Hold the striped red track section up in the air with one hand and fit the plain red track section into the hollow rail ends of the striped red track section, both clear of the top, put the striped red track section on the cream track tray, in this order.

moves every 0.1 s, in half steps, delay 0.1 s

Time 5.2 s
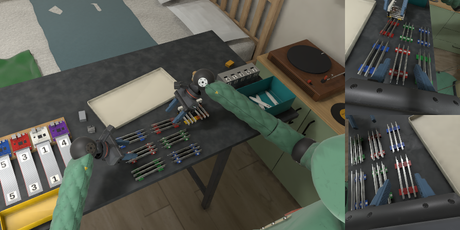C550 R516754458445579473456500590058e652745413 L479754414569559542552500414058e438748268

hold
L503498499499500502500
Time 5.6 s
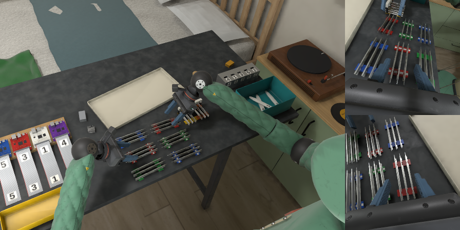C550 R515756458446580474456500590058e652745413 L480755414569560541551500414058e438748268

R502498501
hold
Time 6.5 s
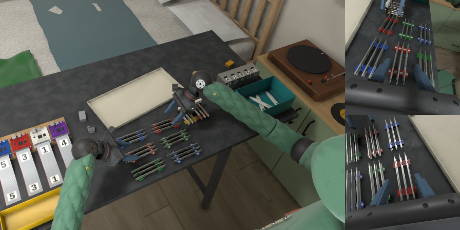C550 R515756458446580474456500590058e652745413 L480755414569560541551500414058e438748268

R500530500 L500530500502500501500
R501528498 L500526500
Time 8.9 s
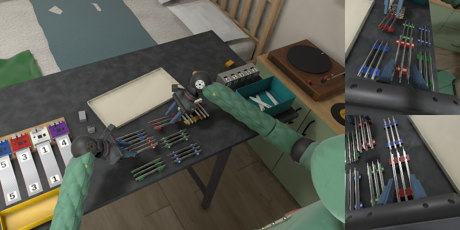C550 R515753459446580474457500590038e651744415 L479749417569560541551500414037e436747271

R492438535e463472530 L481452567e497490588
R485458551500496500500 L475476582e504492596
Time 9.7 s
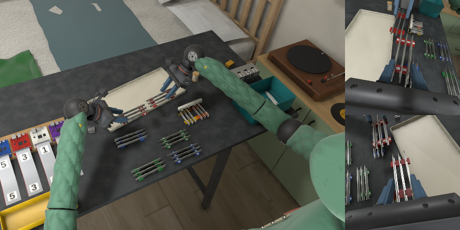C550 R508742485448580471452501588038e635730427 L467741452569560541551500414037e438741308

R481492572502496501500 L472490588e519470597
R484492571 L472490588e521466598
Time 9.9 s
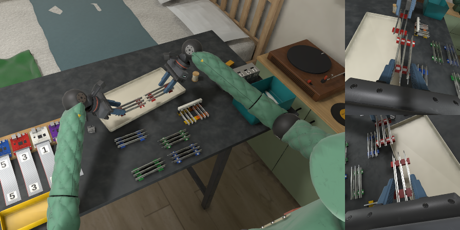C550 R505742493448580470450500587038e629725430 L464741462569560541551500414037e440738317

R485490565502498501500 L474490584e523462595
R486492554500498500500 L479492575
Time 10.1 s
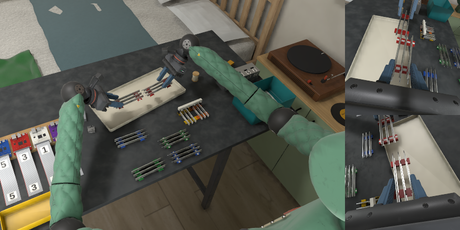C550 R503741501448580469450500586038e624720433 L460740471569560541551500414037e441734326

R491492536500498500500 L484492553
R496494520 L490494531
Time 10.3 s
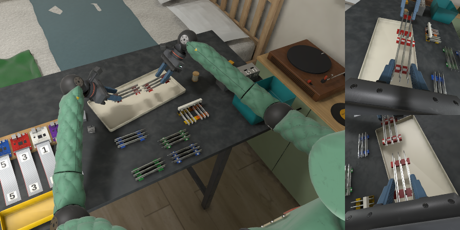C550 R502741505448580468449501586038e621717434 L458740478569560541551500414037e443731332

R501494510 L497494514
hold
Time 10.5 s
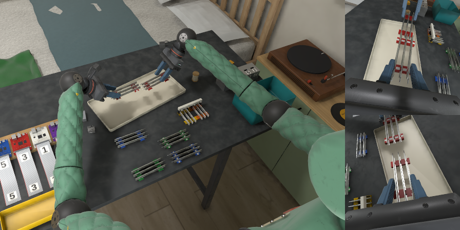C550 R501740506448580469449501586038e620716435 L458740480569560541551500414037e443730334

hold
hold
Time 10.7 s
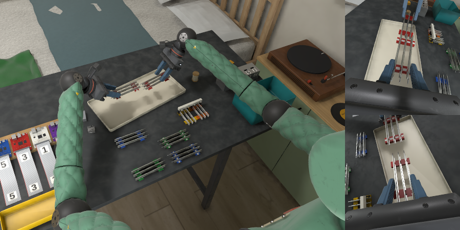C550 R502740506448580469449500586038e620716435 L458740480569560541551500414037e443730334

hold
R501496498499500502500
R501496498497500505500 L503496499499500502500
R501496498496500507500 L503496499498498504500
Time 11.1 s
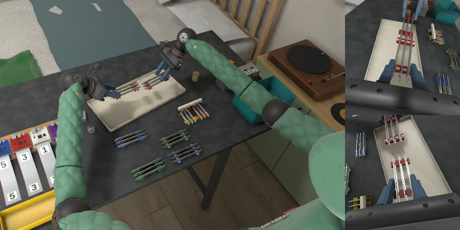C550 R501740507448579469449500586038e620716435 L458740480569560541551500414037e443730334

R501496498495500509500 L503496499498498504500
R501496498495500509500 L501498498498500504500
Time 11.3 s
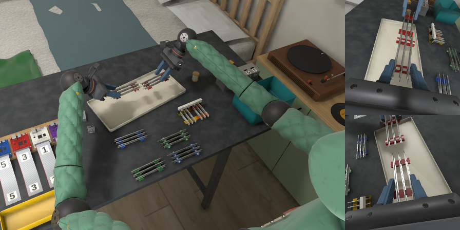C550 R501740507446578468449500586038e620716435 L458740480568561541552500414037e443729334

R501496498494500511500 L502498501497500505500
R499496497494500511500 L502498501496500507500
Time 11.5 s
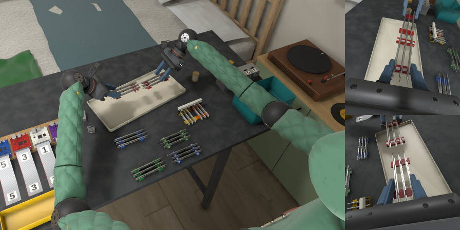C550 R501740507443575466449500586038e620718434 L457740480567562540552500414037e442729334

R499496497496500511500 L503496499499500506500
R499494497496500511500 L501496498499500506500
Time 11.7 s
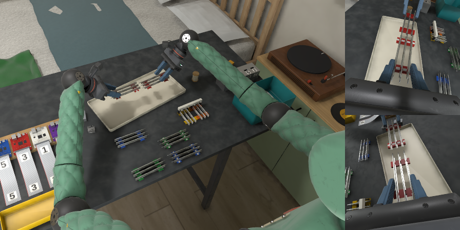C550 R501741506441572464449500586038e620719433 L457740480565565540552500414037e442728335

R500494496494500511500 L501498498498500504500
R498496495496498507500 L503496499498500504500
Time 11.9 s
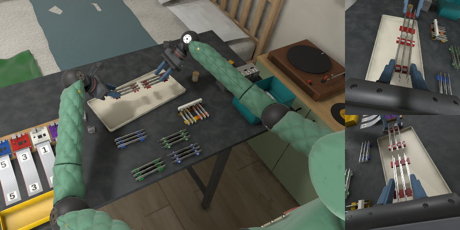C550 R501740506438569463449500586038e620720433 L457740480564566539552501415037e441727335

R496498495
R496496495499500502500
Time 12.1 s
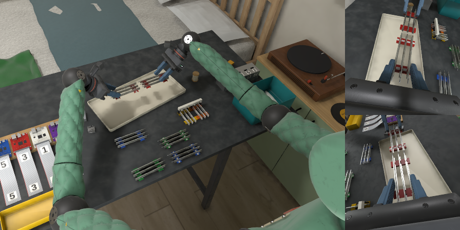C550 R500740506437567462448499585038e619720432 L457741480563567539552501414037e441727335

hold
hold
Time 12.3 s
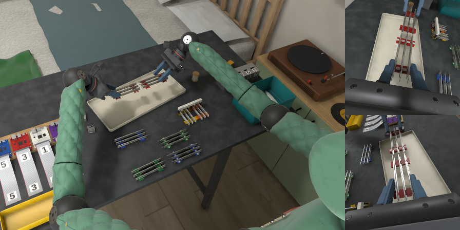C550 R499740506436567462448500586038e619720432 L457741480563567539552501414037e441727335

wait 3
R504496497
hold
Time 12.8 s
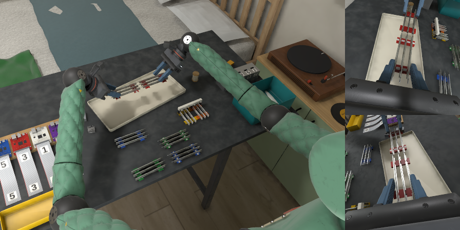C550 R500740505436567462448500586038e619720432 L457741480563567539552501415037e441727335

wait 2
R501496498
R499498497
R497498496
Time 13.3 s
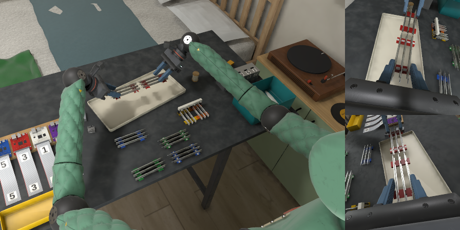C550 R499740505436567462448500586038e619720432 L457741480563567539552501415037e441727335

R497496494
R497496494
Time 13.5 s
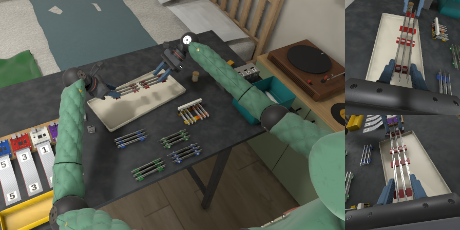C550 R499740505436567462448500586038e619720432 L457741480563567539552501415037e441727335

R498496495499500502500
hold
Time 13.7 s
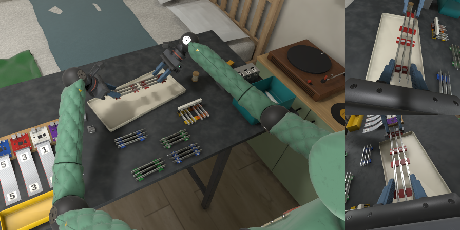C550 R498740505436567462448500586038e619720432 L457741480563567539552501414037e441727335

R499496497
hold
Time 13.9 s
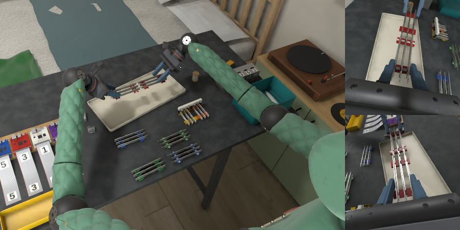C550 R498740505436566462449500586038e618720432 L457740480563567539552501414037e441727335

hold
R497496494
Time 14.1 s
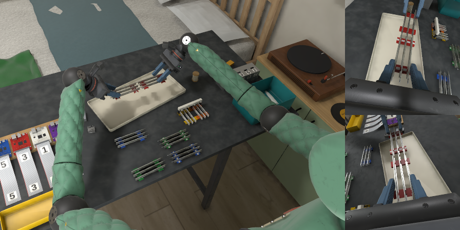C550 R498740505436566462448500586038e618720432 L457740480563567539552501414037e441727335

R491496491
R486496488
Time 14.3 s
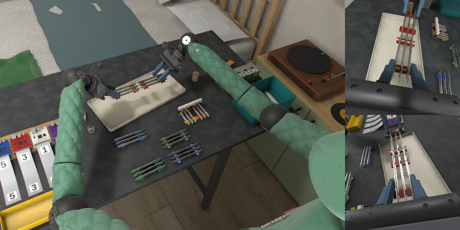C550 R498740504436567462449500586038e618720432 L457741480563567539552501414037e441727335

R483496489499498502500
R483496493499492502500
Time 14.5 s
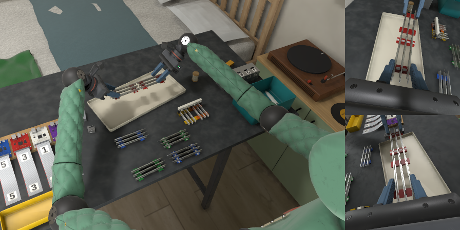C550 R497740504436567462449500586038e617720432 L456741480563567539552501414037e441727335

R482496495499488502500
R488496484499504502500
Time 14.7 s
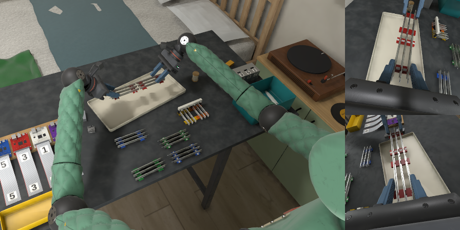C550 R496740504437567460446500584038e615718433 L456740480563568539552501415037e441727334

R496496475499520502500e506532481
R495498479498512504500
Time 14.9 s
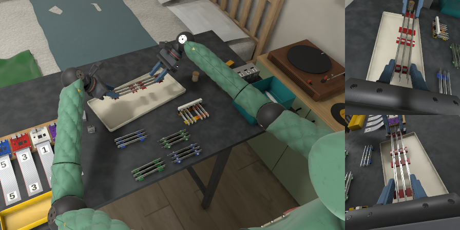C550 R496741503437568462449500586038e618722431 L456741480563568538552500414037e441727335

R487494491498494504500
R482494495499490502500
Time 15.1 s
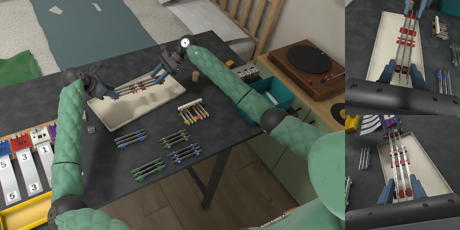C550 R496740502435567464451500587038e617721431 L456740479562568539552501415037e440726334

hold
L513498505501500498500
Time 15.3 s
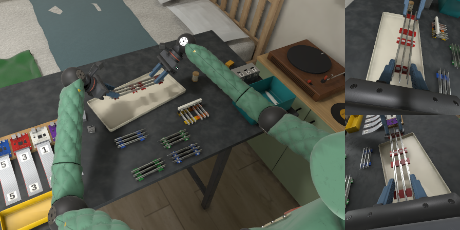C550 R495740503437568462449500586038e616720431 L456740480563568539552501415037e441727335

L514496503
hold
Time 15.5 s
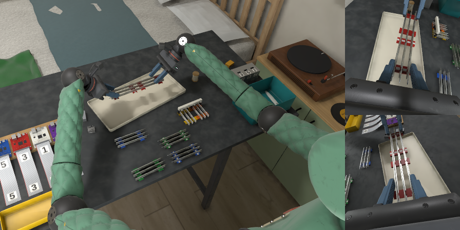C550 R495740503437568462449500586038e616720431 L456741480563568539552500415037e441726335

hold
R497496494
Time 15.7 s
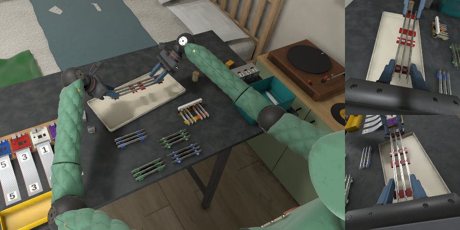C550 R495740503437568462449500586038e616720431 L456740479563568539552501415037e441726334

R504498497
R510498503
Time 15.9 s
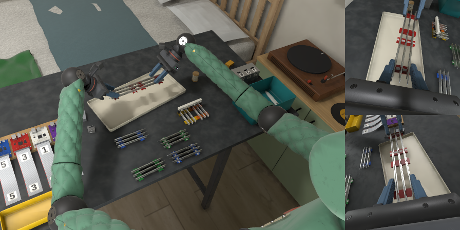C550 R495740503437567462449500586038e617720431 L456740480563568539552501415037e441727335

R511496504
R510494503
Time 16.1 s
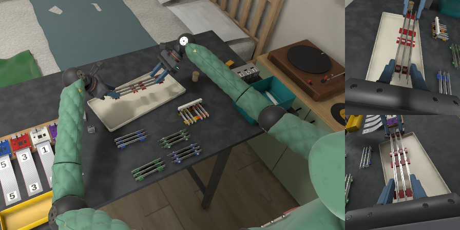C550 R496740503436567462448500586038e617720431 L457741480563567539552500415037e441727335

R507496499499500502500
hold
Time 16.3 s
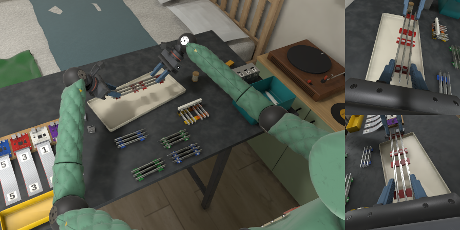C550 R496740504436567461448500586038e617720431 L458741480563567539552501415037e441727335

hold
R503504499 L499504497
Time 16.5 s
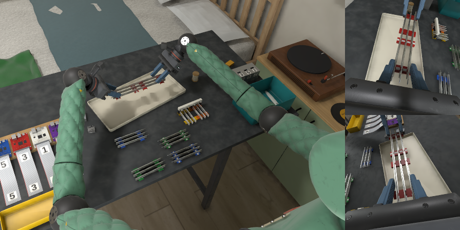C550 R496740503436566461448500586038e617721431 L458741480563567539552500415037e441727335

R501516498 L499516497
R501534498 L501534498
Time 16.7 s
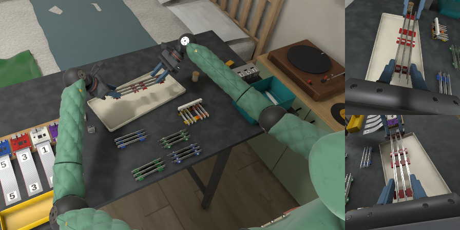C550 R496741503436566461448500586038e617721431 L458742480563567539552500415037e442727335

R503548499 L501548498
R503558499 L501560498e526516514
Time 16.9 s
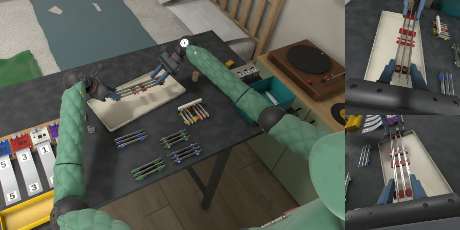C550 R496746503436566461448500586038e617722430 L457746480563567539552500415037e443729334

R503562499 L501560498e527516517
R504552497 L501552498
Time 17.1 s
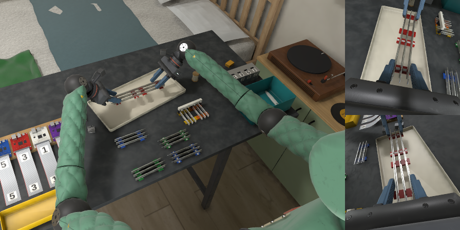C550 R496753504436566461448500586038e616724429 L457753480563567539552500415037e445731334

R504538497 L502538496
R504524497 L504524497
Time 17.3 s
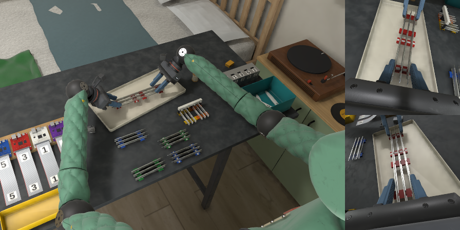C550 R496757504436566461448500586038e615724429 L457758480563567539552500415037e445732334

R504514497 L503512499
L503504499
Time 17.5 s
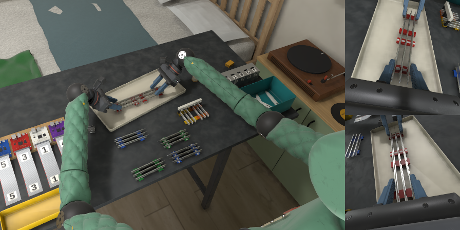C550 R496761503436566461448500586038e615725428 L457761480563567539552500415037e446733334

R503498499
hold
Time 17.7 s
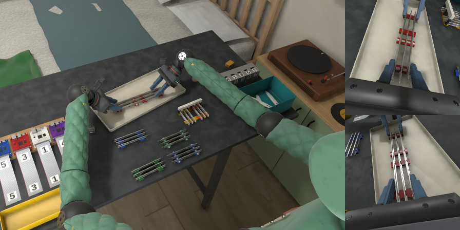C550 R496762503436566461448500586038e615725428 L457762480563567539552500415037e446733334

hold
R503496499500500500516 L503496499500500500516
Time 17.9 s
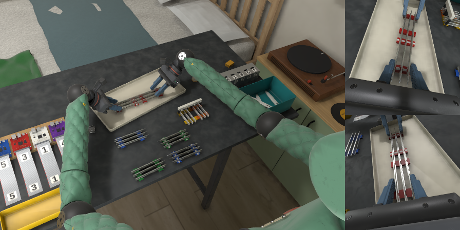C550 R496762503436566461448500586038e615725428 L457762480563567539552500415037e446733334

hold
hold
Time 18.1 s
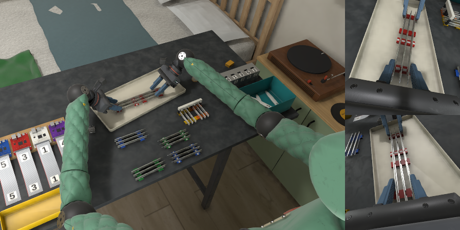C550 R496762503436566461448500586052e615725428 L457762480563567539552500415050e446733334

L501496498
R503494499 L501494498
